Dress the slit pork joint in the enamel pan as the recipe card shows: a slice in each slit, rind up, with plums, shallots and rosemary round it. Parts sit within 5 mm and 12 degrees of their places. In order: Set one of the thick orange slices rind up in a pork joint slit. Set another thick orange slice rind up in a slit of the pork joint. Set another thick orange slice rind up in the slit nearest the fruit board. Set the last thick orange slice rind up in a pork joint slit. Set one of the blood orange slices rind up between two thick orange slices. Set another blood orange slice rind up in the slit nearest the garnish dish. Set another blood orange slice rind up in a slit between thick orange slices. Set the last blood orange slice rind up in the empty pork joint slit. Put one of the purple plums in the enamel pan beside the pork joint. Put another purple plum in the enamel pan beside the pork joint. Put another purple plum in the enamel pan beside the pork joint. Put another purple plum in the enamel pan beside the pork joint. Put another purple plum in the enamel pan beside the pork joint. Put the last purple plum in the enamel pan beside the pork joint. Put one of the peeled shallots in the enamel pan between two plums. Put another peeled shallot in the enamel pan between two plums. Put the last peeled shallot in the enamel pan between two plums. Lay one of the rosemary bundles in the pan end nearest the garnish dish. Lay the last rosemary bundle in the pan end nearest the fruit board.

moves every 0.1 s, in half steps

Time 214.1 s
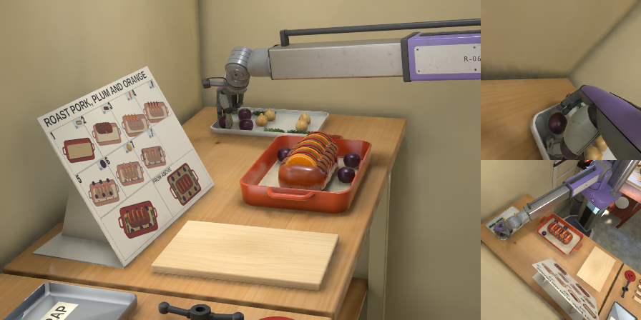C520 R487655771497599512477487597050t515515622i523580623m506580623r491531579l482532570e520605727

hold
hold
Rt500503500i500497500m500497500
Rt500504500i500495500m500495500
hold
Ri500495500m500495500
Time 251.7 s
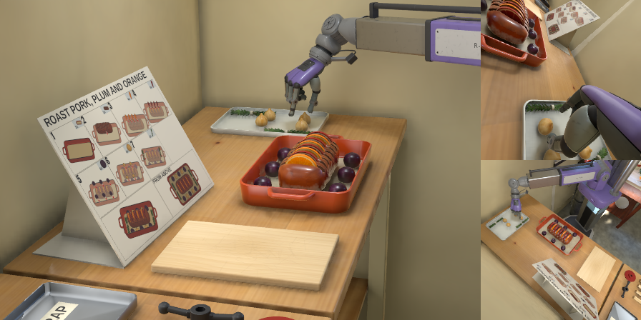C520 R538646761495599508415500448024t515519622i515580623m506536587r491532578l482532570e578594755

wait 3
Rt500502500i500502500
Rt501507499i500497500m500499497r501499496l501499498
Rm500498496l502499496
Rt500498500i500504500m500500501r500500501l501500501
Ri500503500r500500502l500501503
Ri499500500
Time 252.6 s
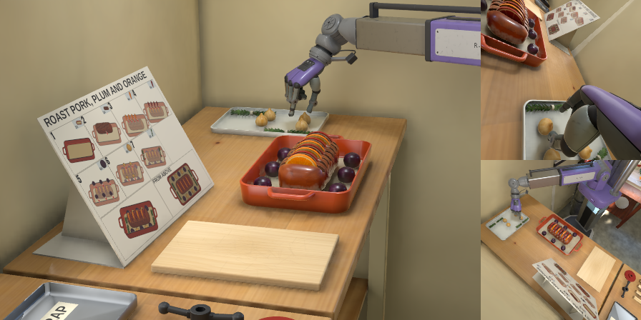C520 R538646761495599508415500448022t515521622i515581623m506535586r492531578l482532569e578593755

R503506496i500499500m500501501
R504516495
R503528496
R502536499
R502536499i500504500
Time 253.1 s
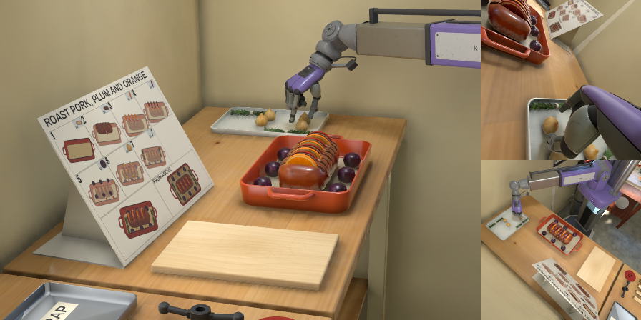C520 R538650761495599508415500448024t515519622i515580623m506536587r492531578l482532570e578598755

R502530499t501505499i500499500m500499498r500500498l501500499
R502516499503500501500t501507499i500496500m500498496r500499496l501499496
Rm500498496l502499496
Rt499496501i499503500m500501501r500500501l500501502
Rt499496501i499502500
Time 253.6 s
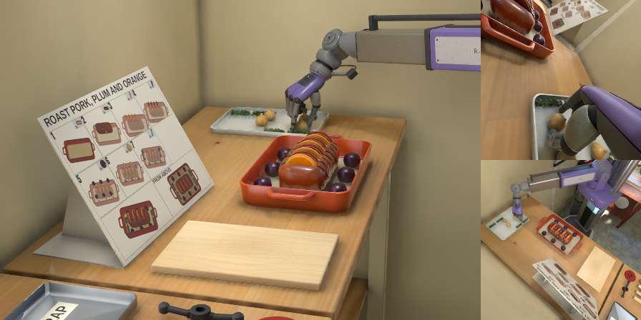C520 R538655761494599510415500448017t516524621i515578623m506535584r492530576l483531567e578602754

Rt499499501i499498500
Ri500492500
Rm500500501l500500501
Rt500502500
Rt500504500i500495500
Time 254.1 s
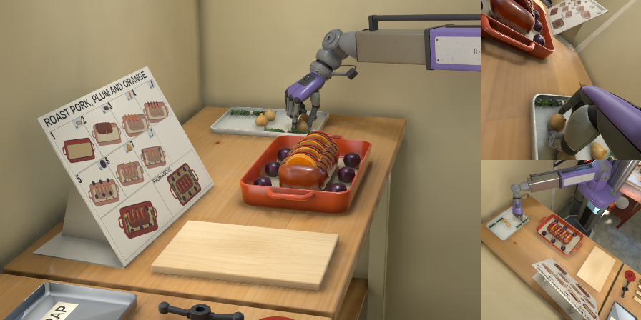C520 R538655761494599509415500448016t515523622i515573623m506536587r492531578l482532571e578602754

Rt500504500i500492500
Rt500505500
Rt500503499l501500500
Rt501509497i501492499m500499496r500499497l501499497
Rm500498496r500499496l502499496
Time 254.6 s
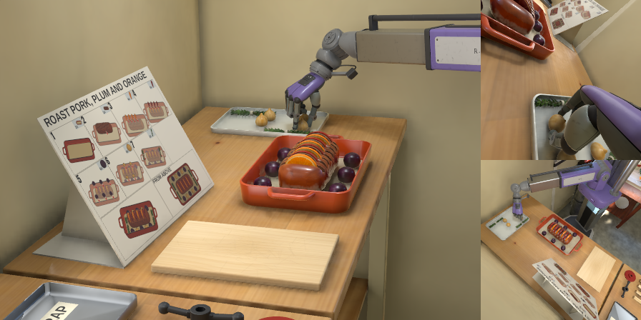C520 R538655761494599509415500448013t515525622i515569623m506536586r492531578l482532570e578602754

Rt501510498i501491499m500498496r500499496
Rm500498496r500499496l502499496
Ri501490499m500498496r500499496l501499496
Ri501491499m500499496r500499496l501499496
Ri501492499m500499496r500499496l501500497
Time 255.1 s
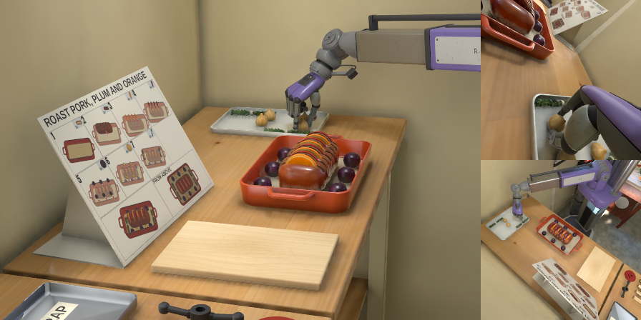C520 R538655761494599509415500448011t515525622i515568623m506533579r492529571l483530563e578602754

R503494501m501499496r500499496l501500498
R502480499m501499496r500499496l500500498
R505464488500498500500
R510448460500490500500m500500497r500500497l500501499
R518444429500476500500
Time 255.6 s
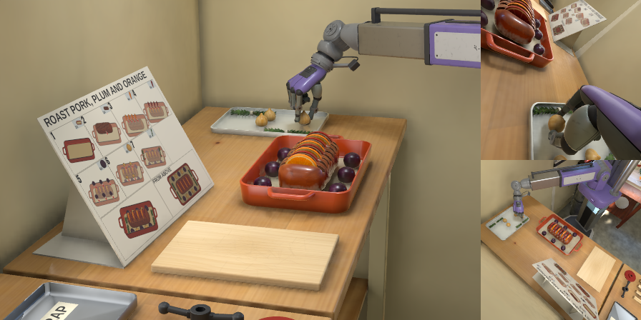C520 R539648756494599509417500444010t515524622i515567623m507532574r492528567l483531559e579596752

R525452400500458500500
R530462384500446500500
R531470376497442499500m500500499r499501498
R532474374497442499500
R533476375497442499500
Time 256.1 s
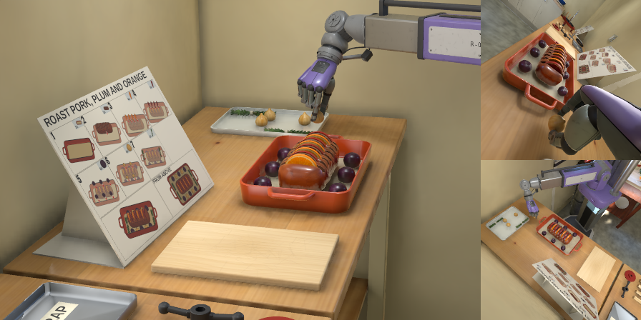C520 R545640730491599506446501416010t515524622i515567623m507533573r492529567l483531559e579588734

R532478374497440499500
R532478374497440499500
R532480374498440501500
R532482374498440501500
R531488376499444498500
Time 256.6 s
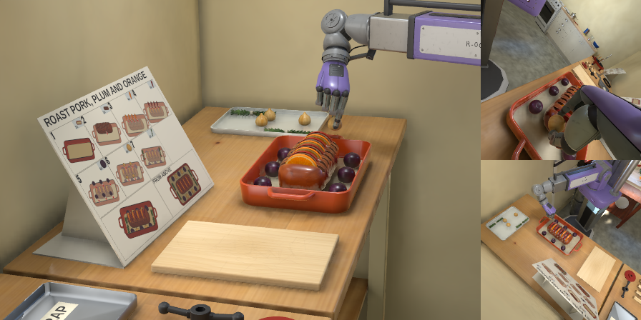C520 R554635695488599501499501400010t515524622i515567623m507533573r492529567l483531559e577584711

R528500380499454498500
R526516397497466499500
R520528428497482499500
R511534458
R505530479
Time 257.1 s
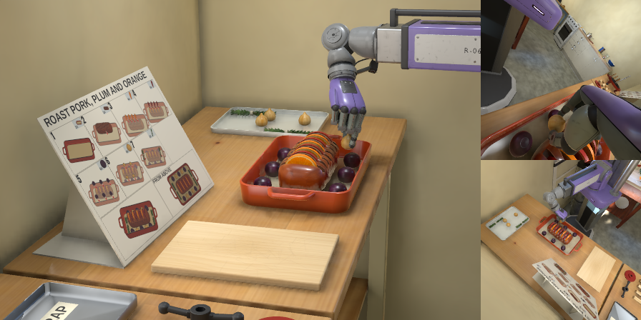C520 R558640676490599498519500402010t515524622i515567623m507533573r492529567l483531559e577588691

R502520492
R502508499
R503502501
hold
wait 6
R502506499
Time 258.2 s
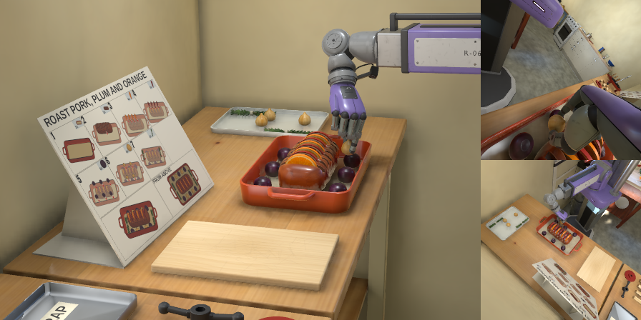C520 R558642675489599498519500402010t515524622i515567623m507533573r492529567l483531559e577590691

R502514499
R503522501500498500500
R501528502
R501532502
R502534499
